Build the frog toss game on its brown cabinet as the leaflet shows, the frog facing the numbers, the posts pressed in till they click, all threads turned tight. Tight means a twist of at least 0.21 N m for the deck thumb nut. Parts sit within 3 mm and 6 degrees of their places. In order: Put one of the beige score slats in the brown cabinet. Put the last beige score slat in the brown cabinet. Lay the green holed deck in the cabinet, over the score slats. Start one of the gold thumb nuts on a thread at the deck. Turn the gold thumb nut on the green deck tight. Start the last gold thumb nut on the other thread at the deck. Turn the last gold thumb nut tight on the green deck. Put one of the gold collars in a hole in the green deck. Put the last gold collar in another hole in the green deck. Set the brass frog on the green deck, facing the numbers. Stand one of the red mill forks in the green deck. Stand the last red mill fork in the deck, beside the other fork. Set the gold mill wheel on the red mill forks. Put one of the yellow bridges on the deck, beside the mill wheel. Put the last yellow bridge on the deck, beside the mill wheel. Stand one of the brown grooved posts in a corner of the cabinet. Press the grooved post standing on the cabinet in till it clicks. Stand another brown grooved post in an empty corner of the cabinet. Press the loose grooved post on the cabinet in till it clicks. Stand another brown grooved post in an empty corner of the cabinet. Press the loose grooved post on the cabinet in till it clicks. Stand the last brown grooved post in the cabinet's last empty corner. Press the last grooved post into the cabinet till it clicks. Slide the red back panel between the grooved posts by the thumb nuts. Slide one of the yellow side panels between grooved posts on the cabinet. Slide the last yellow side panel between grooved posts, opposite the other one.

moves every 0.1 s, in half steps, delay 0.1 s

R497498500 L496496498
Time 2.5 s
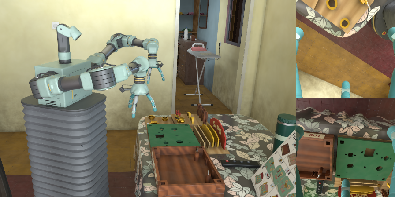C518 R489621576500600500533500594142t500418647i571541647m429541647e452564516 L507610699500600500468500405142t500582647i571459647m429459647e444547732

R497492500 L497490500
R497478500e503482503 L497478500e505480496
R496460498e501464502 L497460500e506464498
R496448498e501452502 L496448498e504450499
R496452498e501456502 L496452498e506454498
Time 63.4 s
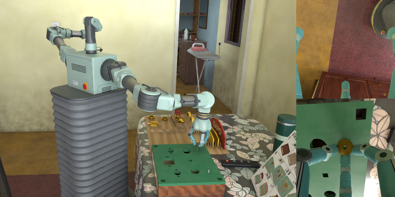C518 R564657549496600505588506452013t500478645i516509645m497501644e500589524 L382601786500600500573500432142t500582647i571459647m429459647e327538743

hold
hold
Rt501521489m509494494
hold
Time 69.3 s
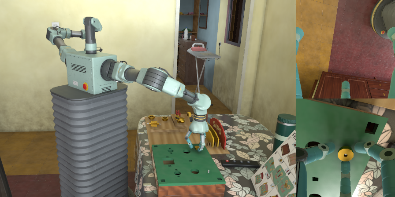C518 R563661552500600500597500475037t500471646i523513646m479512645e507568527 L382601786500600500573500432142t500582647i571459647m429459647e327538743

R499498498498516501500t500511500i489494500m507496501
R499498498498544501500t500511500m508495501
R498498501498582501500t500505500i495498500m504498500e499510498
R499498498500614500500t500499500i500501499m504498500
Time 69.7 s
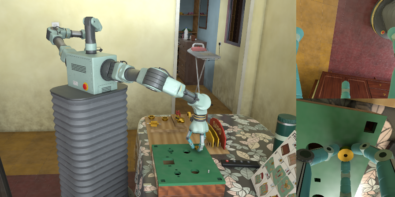C518 R563661552499600500594500467024t500480647i517509647m482510646e507568527 L382601786500600500573500432142t500582647i571459647m429459647e327538743

R497500497499630498500t500508496i488494494m509494495
R497498497499636498500t500515493i479490488m517489490
R497498500499638498500t500520490i473486483m523486485e497514497
R496498498500638500500t500521489i471487482m524485484
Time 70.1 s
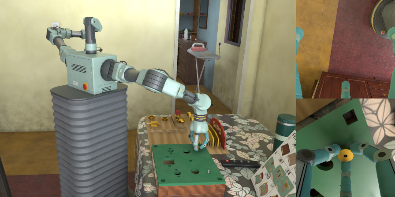C518 R563661552500600500553500415021t500482646i517507647m484510646e506570527 L382601786500600500573500432142t500582647i571459647m429459647e327538743

R496498498500638500500i472487482
R496496498500638500500t500519490i472488483
R496496498500638500500m523485485e493514495
R496496498500638500500
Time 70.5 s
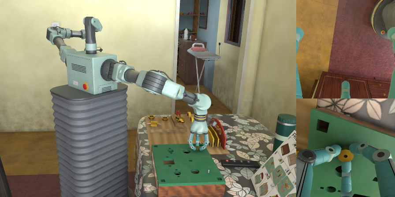C518 R563661552500600500477500403020t500483646i516506646m484511646e506571526 L382601786500600500573500432142t500582647i571459647m429459647e327538743

R496496498500638500500
R496496501500638500500i473489483m522485485e499514498
R496496501500638500500
R496496501500638500500t500519490i473490484e497518497
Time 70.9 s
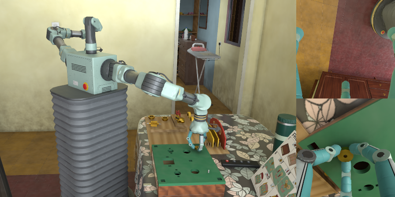C518 R563661552500600500410500456020t500483646i516506646m484510646e504574526 L382601786500600500573500432142t500582647i571459647m429459647e327539743

R496496501500638500500
R497496503500638500500e496518495
R497496503500638500500
R497496503499636498500e496522498 Le500500500
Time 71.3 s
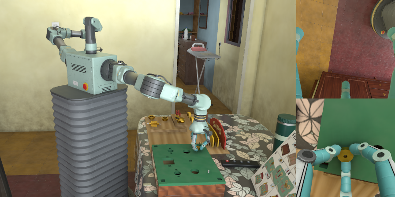C518 R563662552500600500405500532020t500483646i516507646m484510646e503577525 L382601786500600500573500432142t500582647i571459647m429459647e327538743

R498496501500636500500
R498496501500638500500
R498496501500638500500e497524500
R498496501500638500500
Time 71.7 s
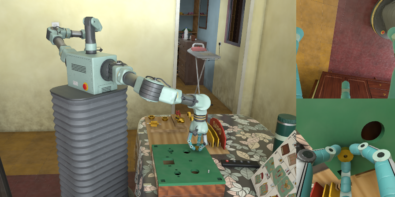C518 R563662552500600500447500585020t500483646i516507646m484510646e503579524 L382601786500600500573500432142t500582647i571459647m429459647e327538743

R501496502499638498500
R500496500499638498500e497520500
R500496500499638498500
R500496500500638500500e494526499
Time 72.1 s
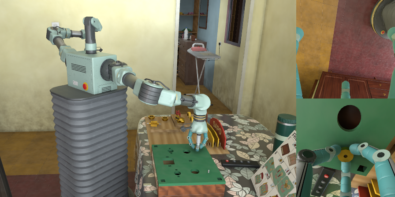C518 R563662552500600500523501597020t500483646i516507647m484510646e502583524 L382601786500600500573500432142t500582647i571459647m429459647e327538743

R502496499500638500500i473491484
R502496499500614500500
R500496497499572498500e498518501
hold
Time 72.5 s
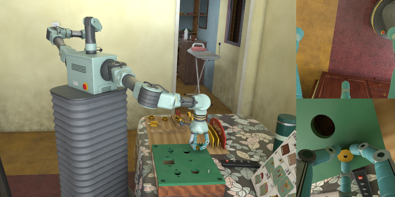C518 R563662552499600500584501554020t500483646i515507647m484510646e501587524 L382601786500600500573500432142t500582647i571459647m429459647e327538743

R500496497
hold
hold
R500496497500488500500t500514493i479492489m517489490
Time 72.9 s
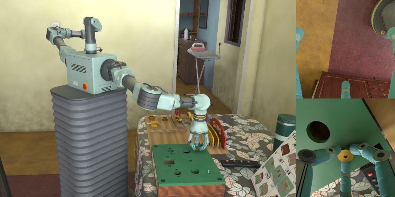C518 R563662552500600499591501542020t500483646i515508647m483510646e500588524 L382601786500600500573500432142t500582647i571459647m429459647e327538743

R500496497502470499500t500505498i492497497m506496497
R500496497500434500500t500499500i501500500m499500500
R500496497500398500500t500498500i502501500m499501500e506480501
R500498497500374500500t500497500i503501500m498502500
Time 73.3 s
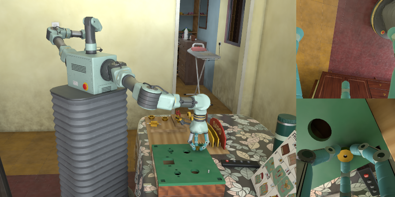C518 R563661552500600500580500559023t500481647i517509647m482510646e501586524 L382601786500600500573500432142t500582647i571459647m429459647e327538743

R500498497500362500500t500497499i503502499m497503499
R500498500500362500500t500496500i505503500m496503500e507478502
R499498498500360500500m498501500
R498496501500362500500i502502500
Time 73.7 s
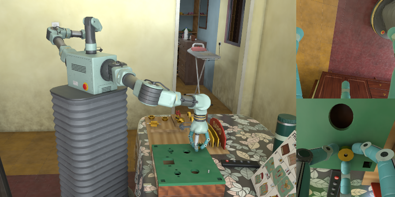C518 R563661552500600499526501597030t500477646i520511647m479512646e502583524 L382601786500600500573500432142t500582647i571459647m429459647e327538743

R497498500500362500500e507476502
R497498500500362500500
R497498500500360500500e508486504
R499496498501360502500
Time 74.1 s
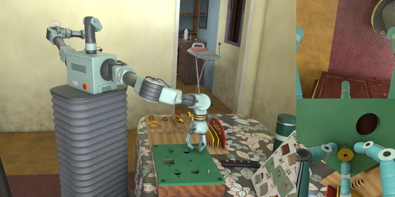C518 R563662552500600500442500581034t500475647i522513647m478513646e503578525 L382601786500600500573500432142t500582647i571459647m429459647e327538743

R499496498501362502500
R499498498500362500500e508486504
R499498498500362500500
R498498501502362499500
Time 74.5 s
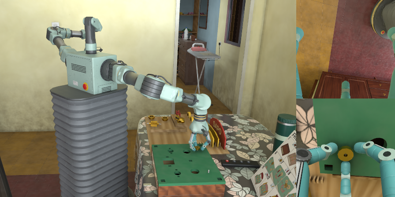C518 R563661552499600500403499525034t500475647i522513647m478513646e504576525 L382601786500600500573500432142t500582647i571459647m429459647e327538743

R497498500500362500500e505486503
R497498500500362500500
R499498498500360500500
R499496498500360500500e505490503
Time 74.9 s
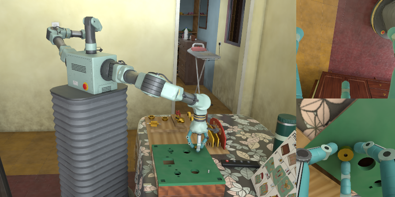C518 R563662552500600500414500449034t500475647i522513647m478513646e505574526 L382601786500600500573500432142t500582647i571459647m429459647e327538743

R499496498501360502500
R499496498501362502500
R499498498500362500500
R497498500502362499500e501490502
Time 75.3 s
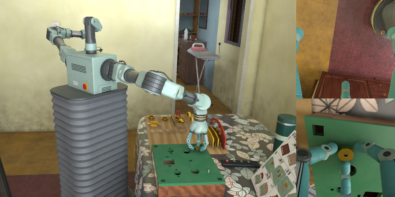C518 R563661552499600500477499403034t500475647i522513647m478513646e506572526 L382601786500600500573500432142t500582647i571459647m429459647e327538743

R497498500502362499500
R499496498500362500500
R499498498500362500500e507490505
R500498500500360500500
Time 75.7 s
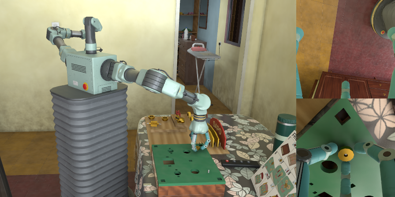C518 R563661552500600500552500415034t500475647i522513647m478513646e506569527 L382601786500600500573500432142t500582647i571459647m429459647e327538743

R497498500501368502500e505498503
R499498498500404500500
hold
R499498498500482500500
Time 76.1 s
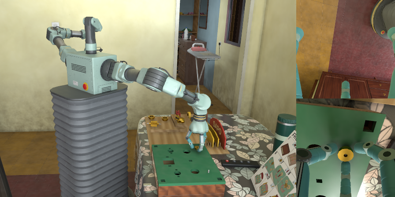C518 R563661552500600500597500476034t500475647i522513647m478513646e507568527 L382601786500600500573500432142t500582647i571459647m429459647e327538743

hold
hold
hold
R497498500500512500500t500505500i495497500m506496501
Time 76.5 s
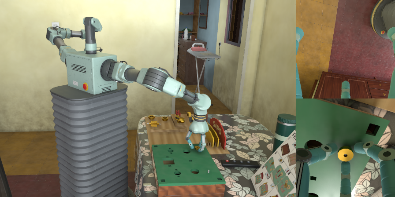C518 R563661552500600500598500480034t500475647i522513647m478513646e507568527 L382601786500600500573500432142t500582647i571459647m429459647e327538743

R497498500500530500500m509495501
R497498500500566500500t500505500m504498500
R499498498500600500500t500505500i495497500m503499500e499506498
R497498500500624500500t500501499i498499499m503497498
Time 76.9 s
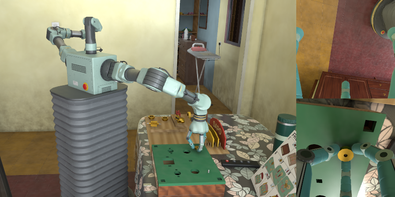C518 R563661552500600500591500460025t500480647i518510647m483511648e507568527 L382601786500600500573500432142t500582647i571459647m429459647e327538743

R497498500499634498500t500509496i489494494m513490493e497514497
R497498500499638498500t500515492i481489488m522485487
R498496501499638498500t500520489i474486483m527482481
R498496501502640499500t500520489e493512495
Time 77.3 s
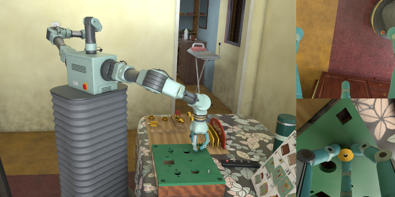C518 R563662552500600499539500408021t500481646i516509646m485511647e506570527 L382601786500600500573500432142t500582647i571459647m429459647e327538743

R498496501502638499500t500520489m525482482
R500496500500640500500m525481482e493516495
R500496500500638500500
R500494500499640498500
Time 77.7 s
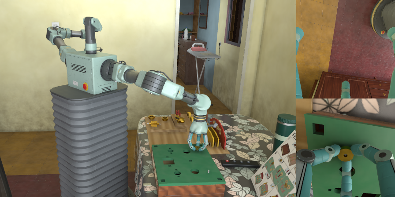C518 R563662552499600500462500408020t500482646i516509646m486510647e505572526 L382601786500600500573500432142t500582647i571459647m429459647e327538743

R500494500499638498500e493516495
R499494498499638498500
R499496498500638500500
R499496498500640500500
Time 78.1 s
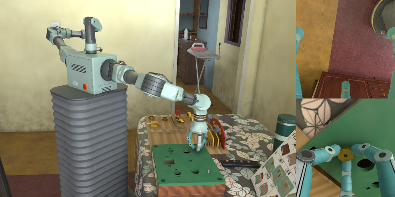C518 R563662552500600500407500462020t500482646i516509646m486510647e505574526 L382601786500600500573500432142t500582647i571459647m429459647e327538743

R499494498500640500500m524480482e496516495
R499494498499640498500
R499494498499638498500
R499494498499638498500e493518498
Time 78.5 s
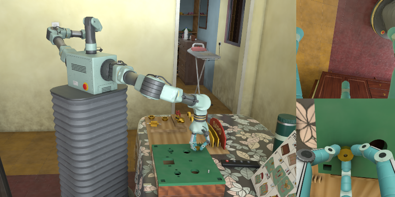C518 R563662552500600500408500540020t500482646i515510646m485510647e504577525 L382601786500600500573500432142t500582647i571459647m429459647e327538743

R499494498500638500500
R499494498500640500500e493526498
R499494498500640500500
R499494498500640500500
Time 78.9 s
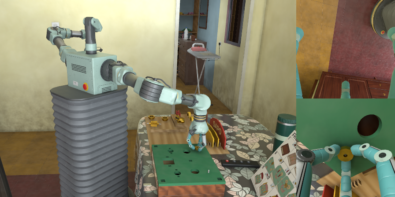C518 R563662552500600500463500593020t500482646i515510646m485510647e503580525 L382601786500600500573500432142t500582647i571459647m429459647e327538743

R499494498500638500500e493520498
R497494500500638500500t500520489i477485484
R497494500500638500500e494528499
R497494500500640500500
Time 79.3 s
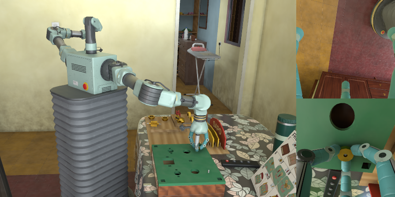C518 R563662552500600500540500592020t500482646i515509646m485510647e502583524 L382601786500600500573500432142t500582647i571459647m429459647e327538743

R496494498500632500500
R496494498500596500500
hold
hold
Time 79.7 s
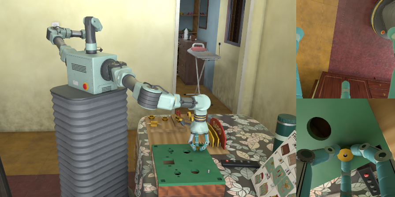C518 R563662552500600500589500546020t500481646i516509646m485510647e501587524 L382601786500600500573500432142t500582647i571459647m429459647e327538743

R497494500500504500500
hold
Rm524480482
R497494500500494500500t500511495i487492493m513489492
R494492499500482500500t500501500i499500500m501500500
